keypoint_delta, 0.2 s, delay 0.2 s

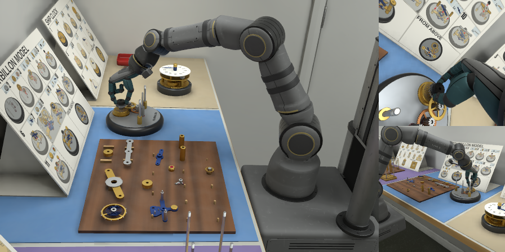R -170 556 1161, 0 100 -1, -99 0 17, 10, tips 7 23 103, 13 53 105, 6 38 53. Base. Camera 1477, 3 47 88, 100 -6 0

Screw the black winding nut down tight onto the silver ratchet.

R501500501490500503509500498t510517496i502485495m500500500 B500500500
